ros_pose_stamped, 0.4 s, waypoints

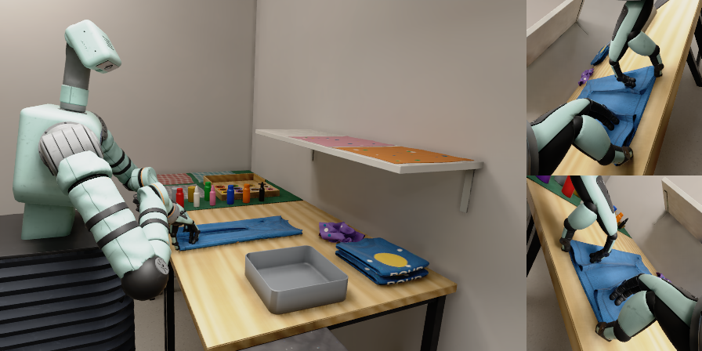R 340 -53 794, 7 3 -100, 90 43 7, 39, tips 13 14 104, 18 66 105, 3 66 105. L 335 60 794, 6 -3 -100, -91 41 -7, 39, tips 12 -14 105, 18 -66 105, 4 -65 105. Base. Camera 157 -1068 1242, 39 90 -22, 92 -39 4
right_pose: {position: {x: 0.3397, y: -0.0531, z: 0.7937}, orientation: {x: 0.534, y: 0.845, z: 0.029, w: 0.020}}
right_gripper: {position: 0.0392}
right_thumb: {thumb_x: 0.0125, thumb_y: 0.0140, thumb_z: 0.1041}
right_index: {index_x: 0.0176, index_y: 0.0655, index_z: 0.1051}
right_middle: {middle_x: 0.0033, middle_y: 0.0659, middle_z: 0.1052}
left_pose: {position: {x: 0.3347, y: 0.0601, z: 0.7939}, orientation: {x: -0.541, y: 0.841, z: -0.028, w: 0.018}}
left_gripper: {position: 0.0391}
left_thumb: {thumb_x: 0.0124, thumb_y: -0.0139, thumb_z: 0.1046}
left_index: {index_x: 0.0180, index_y: -0.0657, index_z: 0.1053}
left_middle: {middle_x: 0.0036, middle_y: -0.0654, middle_z: 0.1055}
base: {forward: 0.0000, left: 0.0000, turn_left: 0.000}

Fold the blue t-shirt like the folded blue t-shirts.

right_pose: {position: {x: 0.3435, y: -0.0513, z: 0.7915}, orientation: {x: 0.534, y: 0.845, z: 0.029, w: 0.021}}
right_gripper: {position: 0.0180}
right_thumb: {thumb_x: 0.0123, thumb_y: 0.0191, thumb_z: 0.1042}
right_index: {index_x: 0.0177, index_y: 0.0590, index_z: 0.1051}
right_middle: {middle_x: 0.0033, middle_y: 0.0579, middle_z: 0.1052}
left_pose: {position: {x: 0.3391, y: 0.0587, z: 0.7906}, orientation: {x: -0.541, y: 0.841, z: -0.027, w: 0.019}}
left_gripper: {position: 0.0188}
left_thumb: {thumb_x: 0.0124, thumb_y: -0.0189, thumb_z: 0.1046}
left_index: {index_x: 0.0178, index_y: -0.0582, index_z: 0.1053}
left_middle: {middle_x: 0.0034, middle_y: -0.0580, middle_z: 0.1053}
